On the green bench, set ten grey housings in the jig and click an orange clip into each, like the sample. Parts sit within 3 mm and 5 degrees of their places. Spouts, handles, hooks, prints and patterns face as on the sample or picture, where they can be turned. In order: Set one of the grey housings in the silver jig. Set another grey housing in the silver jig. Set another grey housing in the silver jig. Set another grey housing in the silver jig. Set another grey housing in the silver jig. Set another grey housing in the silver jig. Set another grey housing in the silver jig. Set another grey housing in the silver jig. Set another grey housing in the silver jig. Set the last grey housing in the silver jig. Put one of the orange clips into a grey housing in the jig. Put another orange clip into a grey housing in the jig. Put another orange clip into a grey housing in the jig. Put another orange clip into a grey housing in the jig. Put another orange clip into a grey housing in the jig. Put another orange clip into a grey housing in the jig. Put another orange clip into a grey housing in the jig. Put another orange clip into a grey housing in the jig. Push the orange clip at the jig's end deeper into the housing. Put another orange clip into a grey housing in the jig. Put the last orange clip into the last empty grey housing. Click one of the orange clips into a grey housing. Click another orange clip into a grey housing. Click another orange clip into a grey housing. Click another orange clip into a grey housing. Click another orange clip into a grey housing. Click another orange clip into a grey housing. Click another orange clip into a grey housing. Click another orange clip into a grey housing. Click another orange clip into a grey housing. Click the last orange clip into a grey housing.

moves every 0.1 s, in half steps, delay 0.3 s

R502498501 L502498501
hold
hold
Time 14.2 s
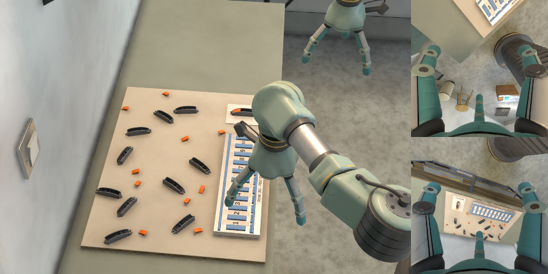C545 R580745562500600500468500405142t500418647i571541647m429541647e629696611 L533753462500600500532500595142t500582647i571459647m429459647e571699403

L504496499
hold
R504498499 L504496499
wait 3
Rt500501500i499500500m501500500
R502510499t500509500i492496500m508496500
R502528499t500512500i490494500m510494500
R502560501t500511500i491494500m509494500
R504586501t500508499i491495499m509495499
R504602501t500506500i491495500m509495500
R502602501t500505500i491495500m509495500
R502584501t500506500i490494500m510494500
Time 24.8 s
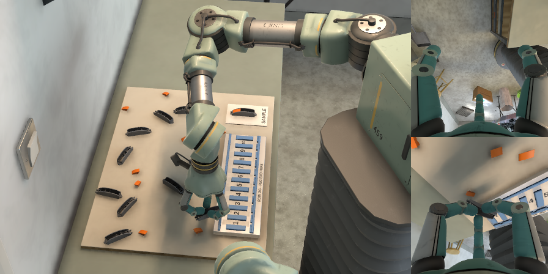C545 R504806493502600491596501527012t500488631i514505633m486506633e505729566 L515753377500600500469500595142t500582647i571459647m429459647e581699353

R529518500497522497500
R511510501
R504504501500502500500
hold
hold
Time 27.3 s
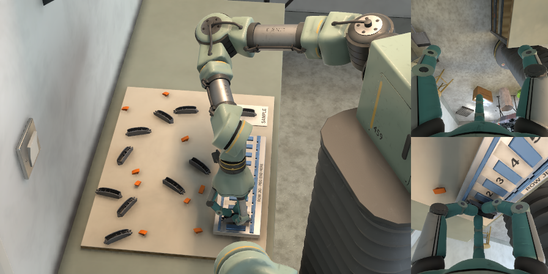C545 R517811494503599484599495490012t500488630i514505633m486506633e510739572 L515753377500600500469500595142t500582647i571459647m429459647e581699353

R501506502500502500500
R499504502504502501500
R500502500511500501500
R501500498518500504500
R505502496524500506500
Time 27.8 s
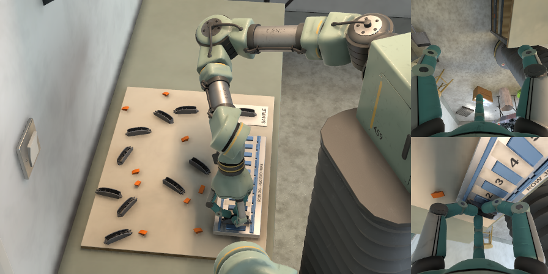C545 R517813494505599484599493486012t500488630i514505633m486506633e510740572 L515753377500600500469500595142t500582647i571459647m429459647e581699353

R505502496524502506500
R503500497518500504500
R502498499
hold
hold
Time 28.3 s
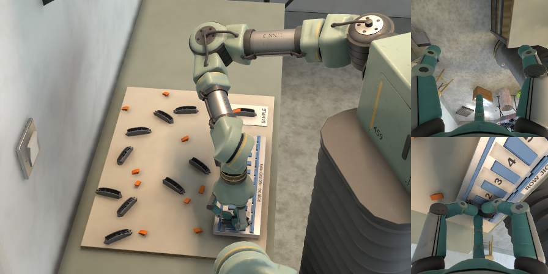C545 R517814493502600499599498484012t500488630i514505633m485505633e506739563 L515753377500600500469500595142t500582647i571459647m429459647e581699353

hold
hold
hold
hold
hold
hold
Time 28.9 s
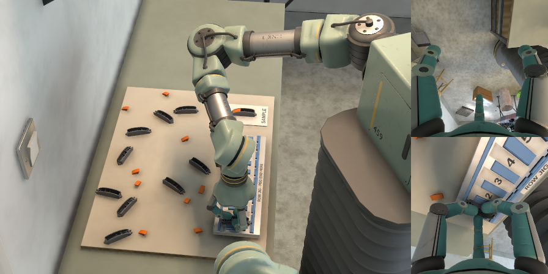C545 R517814493502600501599498485012t500488630i514505633m485505633e505738561 L515753377500600500469500595142t500582647i571459647m429459647e581699353

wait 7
Rt500499500i493499496m507499496
Rt500496501i497502498m503501498
Rt500493502i502504499m499504499
Rt500492502i504506500m497505500
Ri505505500m496505500
Ri503503500m497502500
hold
hold
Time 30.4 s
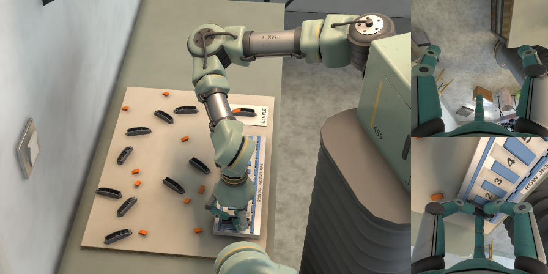C545 R517814493502600501599498485021t500481632i516509633m484509633e505738561 L515753377500600500469500595142t500582647i571459647m429459647e581699353

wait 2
R501494502
R501486502
R486478504501494502500
R465470508501482502500
R429470513501466504500
R395476518501448504500
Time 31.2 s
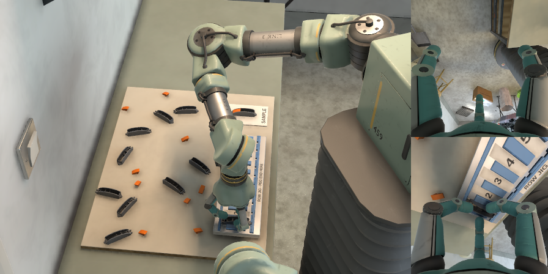C545 R517813493502600501599498485026t500479633i518511632m482510632e505738561 L515753377500600500469500595142t500582647i571459647m429459647e581699353

R369486521501436504500
R355494523503428503500
R352496526504426505500
R350496526504424505500
R352496526505424505500
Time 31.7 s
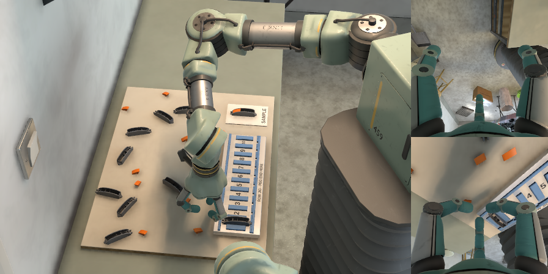C545 R497808497499600502599500517026t500479633i518511632m482510632e504729563 L515753377500600500469500595142t500582647i571459647m429459647e581699353

R351498524505424505500
R363502523505430505500
R383510519505440505500
R415516517505456503500
R453518509503474503500
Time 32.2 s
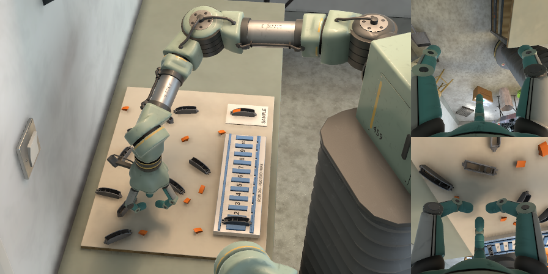C545 R464808502496600504574501567026t500479633i518511632m482510632e502724557 L515753377500600500469500595142t500582647i571459647m429459647e581699353

R481514505501488502500
hold
hold
hold
hold
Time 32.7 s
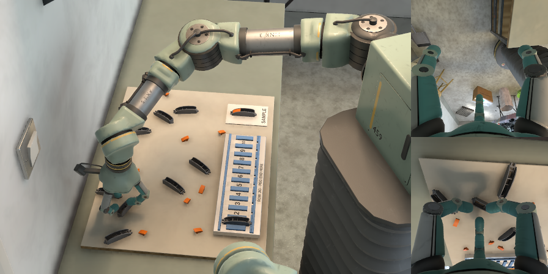C545 R449812505493600505555500584026t500479633i518511632m482510632e500726549 L515753377500600500469500595142t500582647i571459647m429459647e581699352

R502508499
R502518499501498502500
R502524499
R502522501
R502516501
R502510501
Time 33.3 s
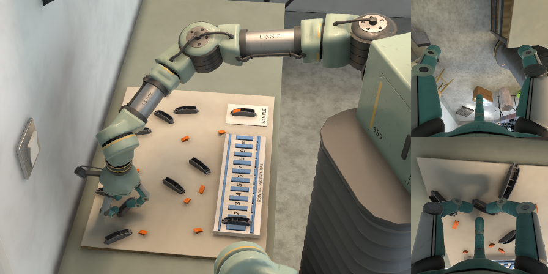C545 R449814504493600505554500584026t500479633i518511632m482510632e500728548 L515753377500600500469500595142t500582647i571459647m429459647e581699353

R502504501
hold
hold
hold
Rt500505500i497498500m503498500
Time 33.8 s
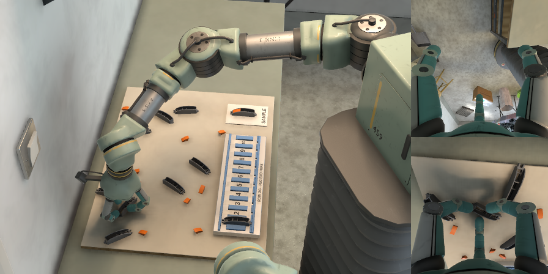C545 R449818504492600505554500584026t500479633i518511632m482510632e501730547 L515753377500600500469500595142t500582647i571459647m429459647e581699353

Rt500506500i492495500m504498500
Ri496497500m504498500
R504494501t500504500i496497500m504498500
R505480503t500504500i500500499m501500500
R509464502499496498500t500504500m500500499
R527444501499480498500t500500499i497499498m503499498
R553436498497460497500t500500498i494497497m506497497
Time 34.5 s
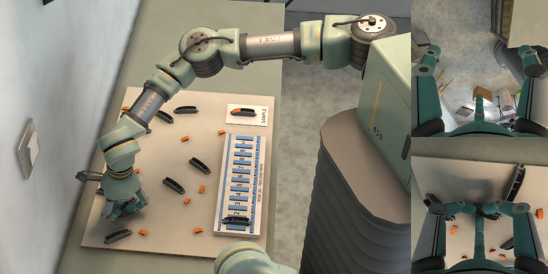C545 R449818504492600505554500584016t500485633i514507633m485509633e501730547 L515753377500600500469500595142t500582647i571459647m429459647e581699353

R589448499495432495500t500500498m506497497
R616468500492410494500
R634488499491396496500
R638494496489392499500
R640498497487390499500
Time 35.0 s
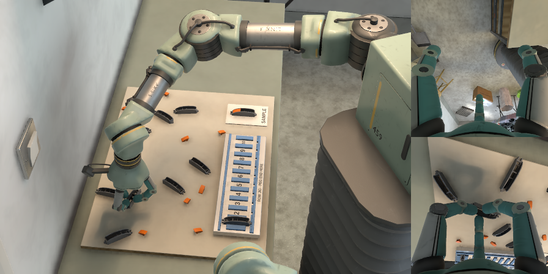C545 R457808504493600502536501593013t500487631i514506632m485507633e501722555 L515753377500600500469500595142t500582647i571459647m429459647e581698352

R640498495488390501500
R640498497486390504500e515488541
R640500495486390508500
R640500497484392511500
R636500496485396512500
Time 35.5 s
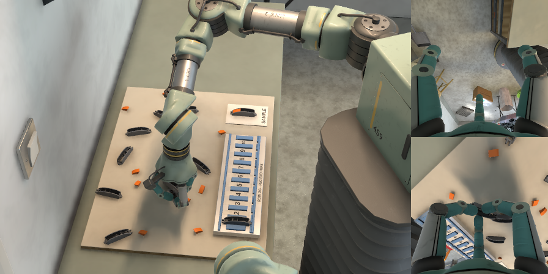C545 R486806502497599490458508590013t500488631i514505632m485507633e506719571 L515753377500600500469500595142t500582647i571459647m429459647e581699353

R619508497485410512500
R597518498489426511500
R562520498491454506500
R533516499497476503500
R511510501
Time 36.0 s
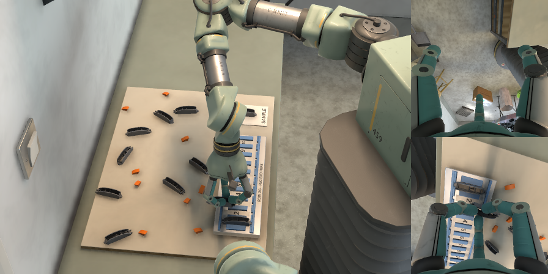C545 R515807501501598478405508531013t500488631i514505632m485507633e509718576 L515752377500600500469500595142t500582647i571459647m429459647e581699353

R504504501500498500500
hold
hold
hold
R502500499504504505500
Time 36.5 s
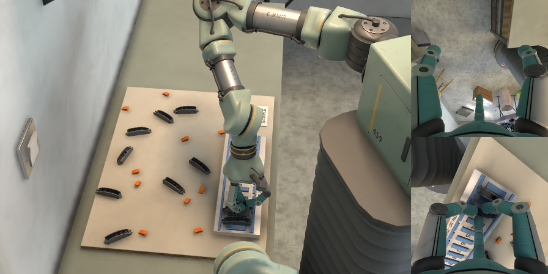C545 R523810501503597476401506510013t500488631i514505632m485507633e509721576 L515753377500600500469500595142t500582647i571459647m429459647e581699353

R504502499506508513500
R505504496506510515500
R505504496503508512500
R504506499
R502506501501502502500
R501506504502500501500
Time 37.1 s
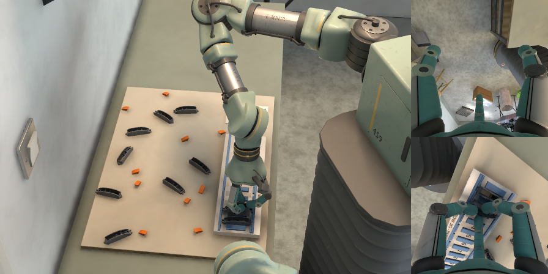C545 R523811500497597478401500514013t500488631i514505632m485507633e508722574 L515753377500600500469500595142t500582647i571459647m429459647e581699353

R499504504504500501500
R501502502511500503500
R501502498518500504500
R505502495524500506500
R504504493524502506500
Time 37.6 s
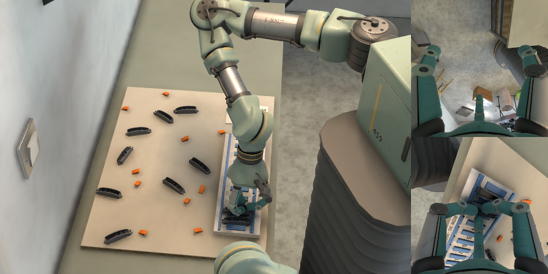C545 R523813500494598479401497515013t500488631i514505632m485507633e507724572 L515753377500600500469500595142t500582647i571459647m429459647e581699353

hold
hold
hold
hold
hold
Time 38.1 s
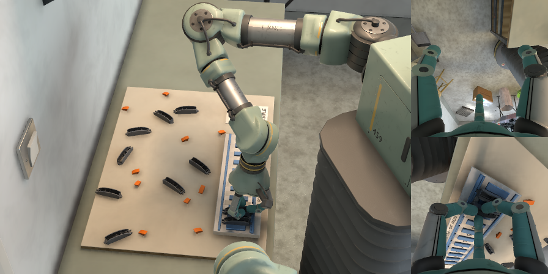C545 R523814500491599494402492515013t500488631i514505633m485506632e502722559 L515753377500600500469500595142t500582647i571459647m429459647e581699353

hold
Rt500499500m505499497
Rt500496501i498502499m502501499
Rt500493502i503505500m498503500
Rt500493502i504505500m497504500
Rt500495501i505505500m496504500
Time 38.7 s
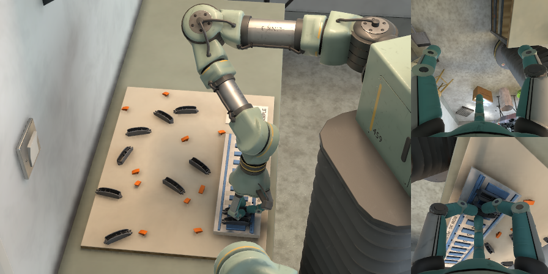C545 R523814500491599495402492515013t500487631i514505633m485506632e502722559 L515753377500600500469500595142t500582647i571459647m429459647e581699353

Ri503502500
Ri501501500m499501500
hold
hold
hold
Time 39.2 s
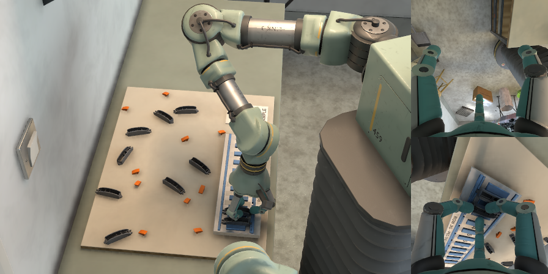C545 R523814500491599494402492515025t500480633i518510632m482511632e502722559 L515753377500600500469500595142t500582647i571459647m429459647e581699353

R501494502
R501486502i501500501
R487476506
R463468510
R428468517499504498500
R393476525499506496500
R368488532499508496500
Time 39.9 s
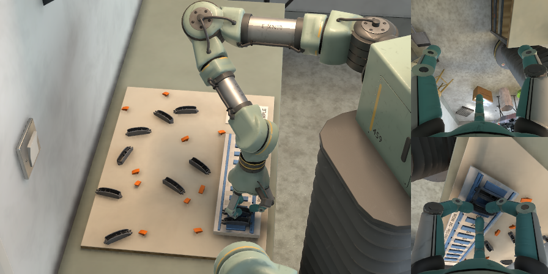C545 R522811500491599494402492515026t500479633i518510633m482511632e502721559 L515753377500600500469500595142t500582647i571459647m429459647e581699353

R356494535497506497500
R352496534497506497500
R352496534497506497500
R354496534497508497500
R356498533497508497500
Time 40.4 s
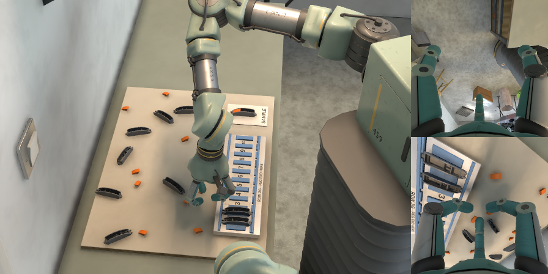C545 R497808506493600494402495519026t500479633i518510633m482511632e506714569 L515753377500600500469500595142t500582647i571459647m429459647e581699353

R356498533497506497500
R354498534499506498500
R366504532499506498500
R387512527499506498500
R420518520
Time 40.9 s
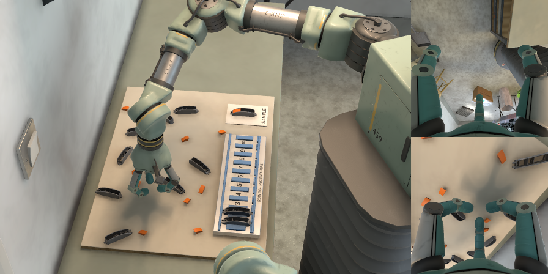C545 R465808513497600492403499525026t500479633i518510633m482511632e505715569 L515753377500600500469500595142t500582647i571459647m429459647e581699353

R456516512
R483512507
hold
hold
hold
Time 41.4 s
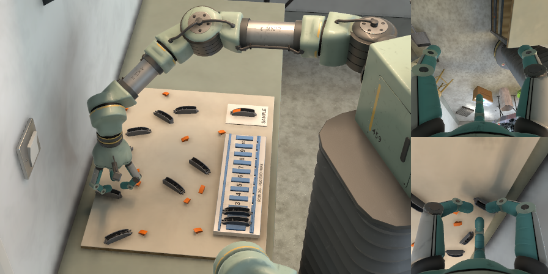C545 R445811518499600492404501528026t500479633i518510633m482511632e502723557 L514753377500600500469500595142t500582647i571459647m429459647e581699353

hold
R502508499
R502518499
R502524499
R502522499
R502516501
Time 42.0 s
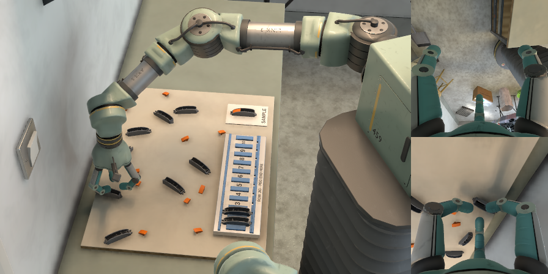C545 R444812518498600492404500528026t500479633i518510633m482511632e501724556 L515753377500600500469500595142t500582647i571459647m429459647e581699353

R504510499
hold
hold
hold
hold
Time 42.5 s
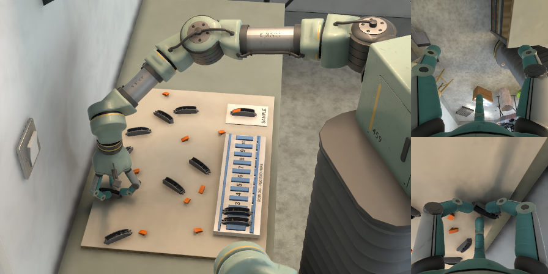C545 R444818518498600492404500528026t500479633i518510633m482511632e501728554 L515753377500600500469500595142t500582647i571459647m429459647e581699353

hold
hold
R504496501
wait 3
Rt500505500i495497499m507496500
Rm509495500
Rt500505500m504497500
R504494501t500504500i496498500m504497500
R506482500t500504500i499501500m500501499
R511464501498500501500t500504500
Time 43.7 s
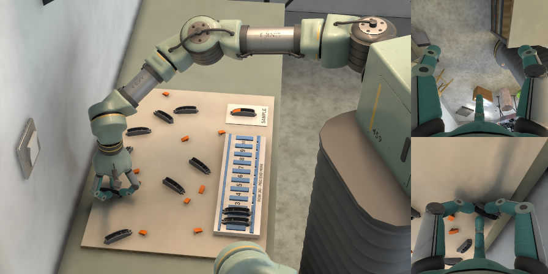C545 R444818518498600492404500528018t500483633i515509632m486508633e501728554 L515753377500600500469500595142t500582647i571459647m429459647e581699353

R531444498t500500499i497499498m504499498
R557436497496498501500t500501498i494497496m507497496
R597448490494494500500i493496496m507496496
R625468489493492498500i493497496
R645488485491490498500
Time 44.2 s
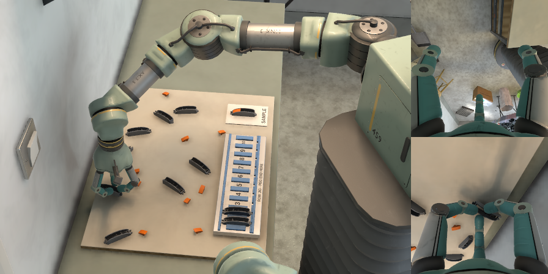C545 R447812517497600491404500528014t500487632i515508633m487507633e502721560 L515753377500600500469500595142t500582647i571459647m429459647e581699353

R651494484491490498500e527482561
R653498483491490496500
R653498483491490496500
R653498483491490496500
R653498483491490498500
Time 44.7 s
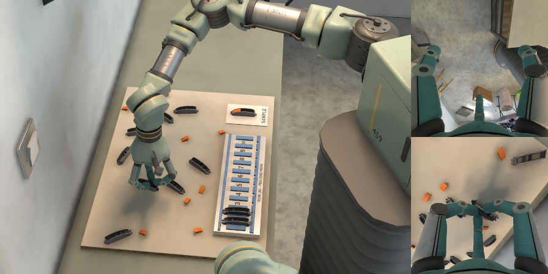C545 R471806515498599486403501522012t500488631i515507633m487504632e508715575 L515753377500600500469500595142t500582647i571459647m429459647e581699353

R653498483491490498500
R649502484491490498500
R629510486491492498500
R605518488493494498500
R566520492
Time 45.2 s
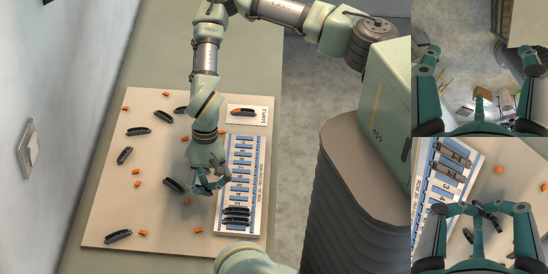C545 R507806510500598479401503514012t500488631i515507633m487504632e514717585 L515753377500600500469500595142t500582647i571459647m429459647e581699353

R536516496
R513510501499498498500
hold
hold
hold
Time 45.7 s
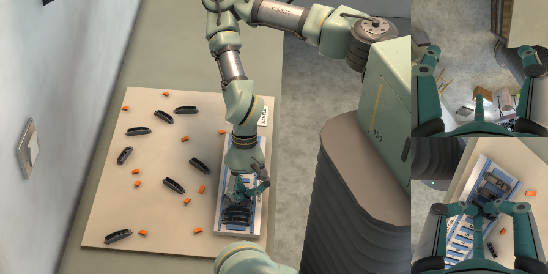C545 R524810508502597475401505511012t500488631i515507633m487504632e514722585 L515753377500600500469500595142t500582647i571459647m429459647e581699353

hold
hold
R500498500
hold
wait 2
R501498502499488502500
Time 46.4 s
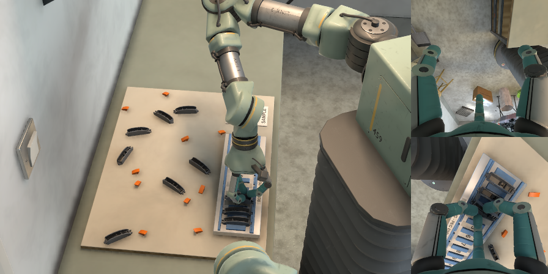C545 R524811508503597475401505510012t500488631i515507633m487504632e514723585 L515753377500600500469500595142t500582647i571459647m429459647e581699353

R501500502497476503500
R501502504497470503500e504502505
R501502504497472503500
R503500503498482501500
R501498502
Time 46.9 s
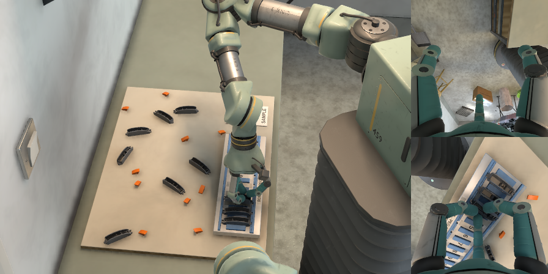C545 R524811508504597475400504502012t500488631i515507633m487504632e514722585 L515753377500600500469500595142t500582647i571459647m429459647e581699353

R502498501500498500500
hold
R502498499
hold
R502500499
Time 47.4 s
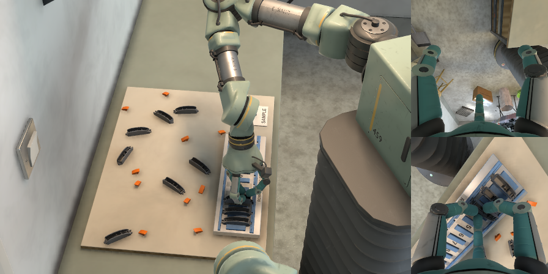C545 R524811508506596474400504491012t500488631i515507633m487504632e515722586 L515753377500600500469500595142t500582647i571459647m429459647e581699353

R502502501
R502504501
R502506501
R501504502
R501504502502500501500
R502502499511500503500
R503502497520500505500
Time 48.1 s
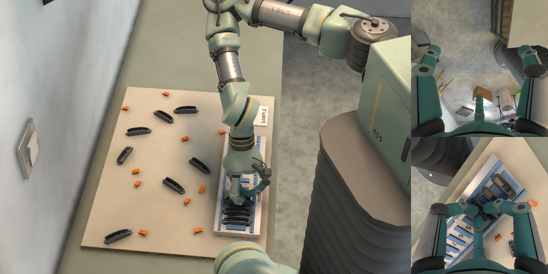C545 R524812508506596474400504491012t500488631i515507633m487504632e514723586 L515753377500600500469500595142t500582647i571459647m429459647e581699353

R505502495524500506500
R505502495522500506500
R503502497516500504500
hold
hold
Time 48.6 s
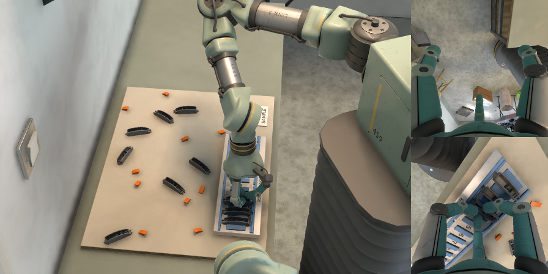C545 R524813508504598483400502491012t500488631i515507633m487504632e511723580 L515753377500600500469500595142t500582647i571459647m429459647e581699353

hold
Rt500499500m505500497
Rt500497501i496500498m502502499
Rt500493502i500502499m497505500
Rt500492503i503504500m495506501
